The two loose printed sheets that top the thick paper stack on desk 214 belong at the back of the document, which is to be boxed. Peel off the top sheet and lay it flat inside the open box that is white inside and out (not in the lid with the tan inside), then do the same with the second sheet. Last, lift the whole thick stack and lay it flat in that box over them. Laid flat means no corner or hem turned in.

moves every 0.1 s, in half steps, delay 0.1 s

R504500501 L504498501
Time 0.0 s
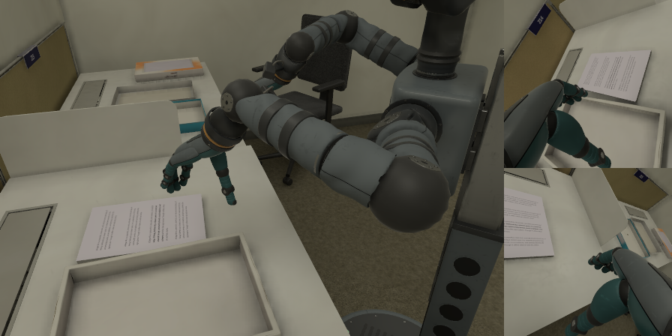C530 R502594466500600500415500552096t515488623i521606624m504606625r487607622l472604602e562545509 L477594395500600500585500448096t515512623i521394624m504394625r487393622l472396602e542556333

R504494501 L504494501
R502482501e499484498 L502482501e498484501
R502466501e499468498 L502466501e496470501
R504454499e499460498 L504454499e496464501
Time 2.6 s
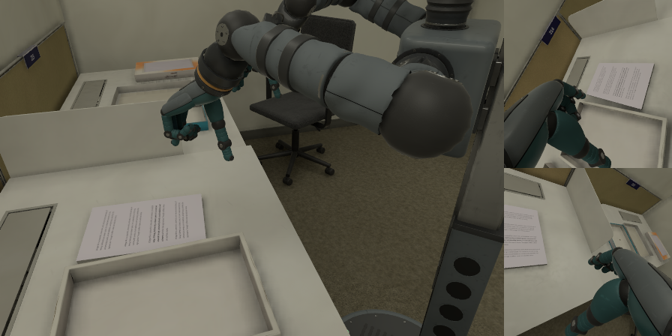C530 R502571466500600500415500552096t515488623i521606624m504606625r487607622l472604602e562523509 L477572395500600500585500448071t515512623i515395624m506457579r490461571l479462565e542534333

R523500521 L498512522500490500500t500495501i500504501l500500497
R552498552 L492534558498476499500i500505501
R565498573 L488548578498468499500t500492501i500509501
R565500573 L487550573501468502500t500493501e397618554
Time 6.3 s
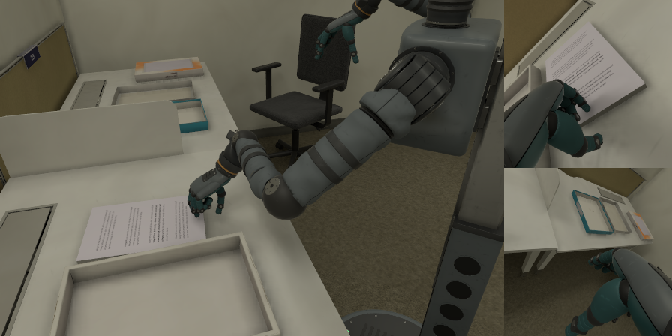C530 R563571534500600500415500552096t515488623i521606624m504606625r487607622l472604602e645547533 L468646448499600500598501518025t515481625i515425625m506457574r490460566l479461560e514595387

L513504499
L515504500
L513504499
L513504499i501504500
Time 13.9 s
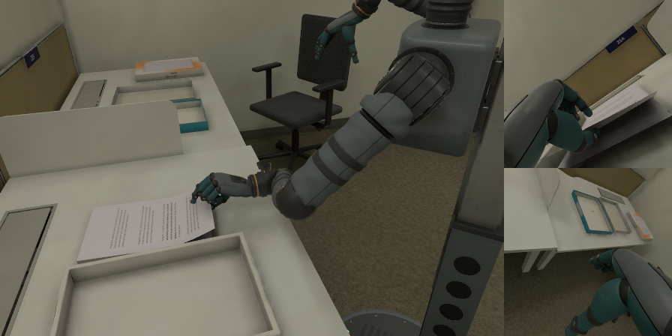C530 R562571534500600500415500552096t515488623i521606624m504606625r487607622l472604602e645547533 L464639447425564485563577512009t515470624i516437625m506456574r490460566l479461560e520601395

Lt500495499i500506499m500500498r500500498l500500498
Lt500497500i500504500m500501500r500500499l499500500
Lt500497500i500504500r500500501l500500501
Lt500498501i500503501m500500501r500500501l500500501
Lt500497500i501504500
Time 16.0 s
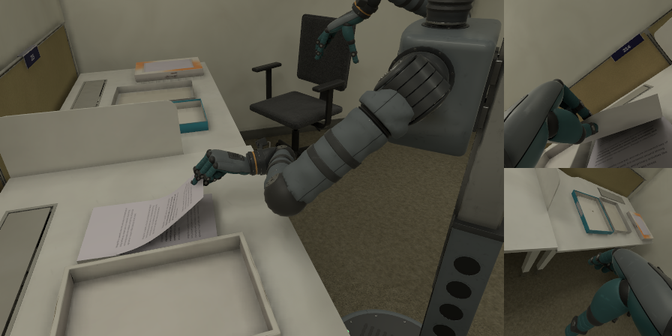C530 R562571534500600500415500553096t515488623i521606624m504606625r487607622l472604602e645547533 L463623447425564485563577512000t515463626i517450625m506456568r490460560l479461555e515596392

Lm500500497r500499498l500499498
Lm500500497
L501500498m500499498l500499499
Lr499499499l500499499
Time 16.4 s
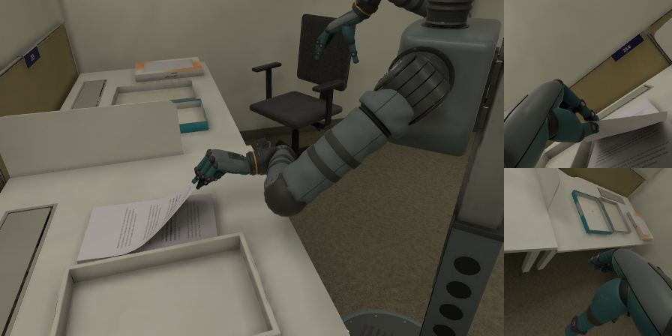C530 R562571534500600500415500552096t515488623i521606624m504606625r487607622l472604602e645547533 L463622447425564485563577512000t515463626i523452625m506456564r491460558l479460552e515596391

Lt501481494m500499499
Lr499499499l500499499
Lr500498499
hold
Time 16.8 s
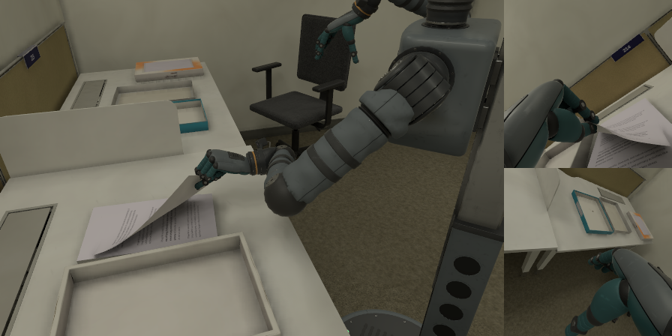C530 R562571534500600500415500552096t515488623i521606624m504606625r487607622l472604602e645547533 L463623447425564485563577512000t511461625i522455624m506455563r490458556l478458551e515596391

hold
hold
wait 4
L482460497499500502500
L464420496e469462493
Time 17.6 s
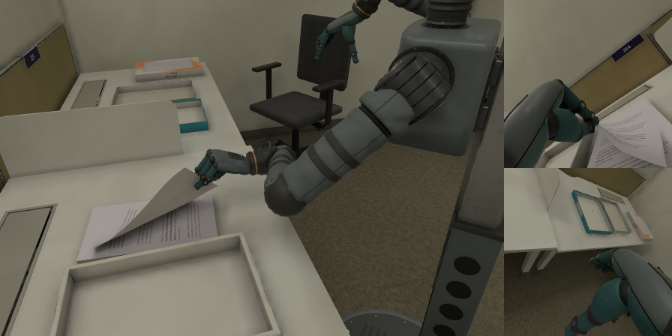C530 R562571534500600500415500552096t515488623i521606624m504606625r487607622l472604602e645547533 L463622447425564485563577512000t510460625i522455624m506455562r490457556l478458551e515596392

L457406492499500502500e465454490
L455408489501500504500e470458489
L456412485501500504500e474460488
L457412482499500504500e477460485
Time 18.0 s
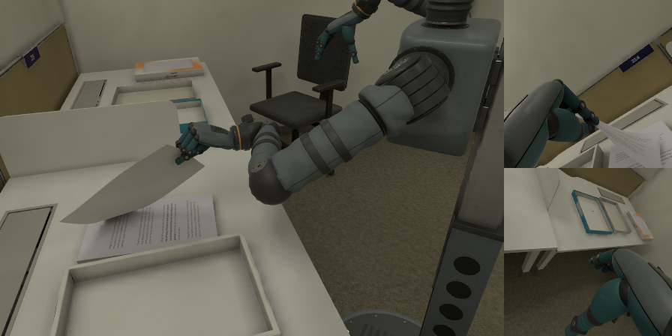C530 R562571534500600500415500553096t515488623i521606624m504606625r487607622l472604602e645547533 L453601446423562485561578512000t510460625i522455624m506455562r490457556l478458551e508587389

L456410479499500504500e480458484
L453408476499500504500e480456484
L450408471501500504500
L449412467501500504500
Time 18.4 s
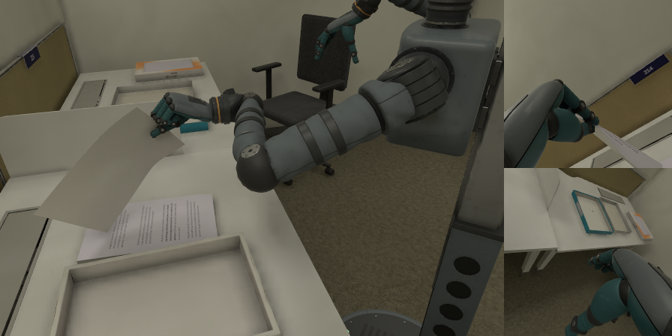C530 R562571534500600500415500553096t515488623i521606624m504606625r487607622l472604602e645548533 L441579441422560484559580512000t510460625i522455624m506455562r490457556l478458551e503576384

L453430460499500504500
L460452451
L468472439
L475484426502498501500e512478445
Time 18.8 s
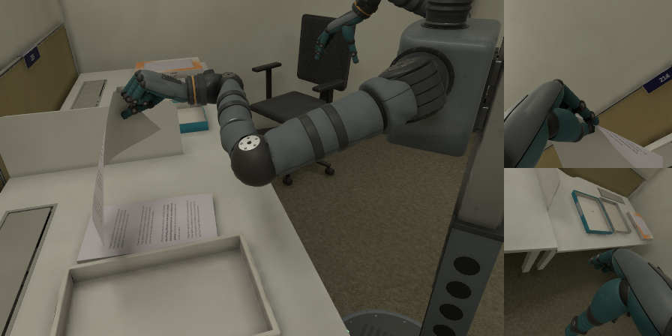C530 R562571534500600500415500552096t515488623i521606624m504606625r487607622l472604602e645547533 L432568432421559484558581511000t510460625i522455624m506455562r490457556l478458551e502571378

L484492412502496501500e519476435
L490494404501496498500
L494496396501496498500
L497494393501494498500
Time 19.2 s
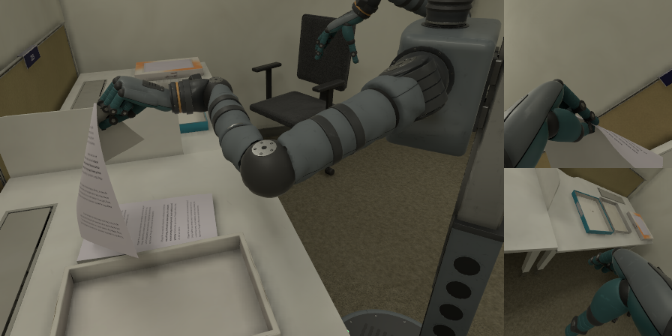C530 R562571533500600500415500552096t515488623i521606624m504606625r487607622l472604602e645547533 L429566412422560482558580513000t510460625i522455624m506455562r490457556l478458551e506565364

L501494394501494498500
L501496396501496498500
L500498404501496498500
L498500414
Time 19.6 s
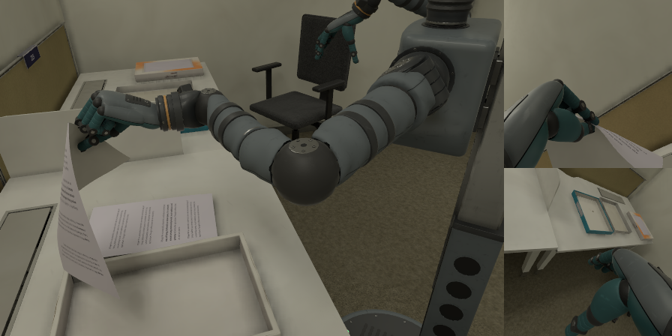C530 R562571533500600500415500552096t515488623i521606624m504606625r487607622l472604602e645547533 L428565389423561480559579516000t510460625i522455624m506455562r490457556l478458551e517557347

L495510424
L491524429
L494538440
L501548454
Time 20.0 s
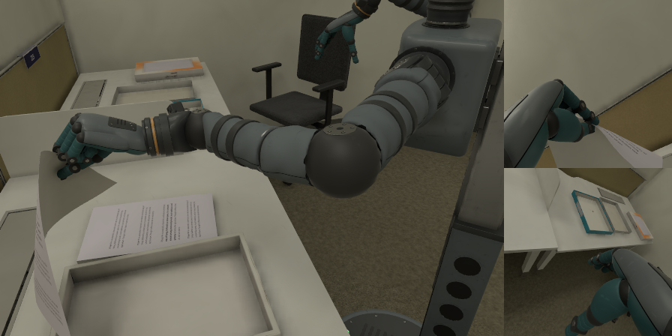C530 R562571533500600500415500552096t515488623i521606624m504606625r487607622l472604602e645547533 L427570371424561479559579516000t510460625i522455624m506455562r490457556l478458551e527548339

L508556479
L516560496
L525556507501500498500
L537546510
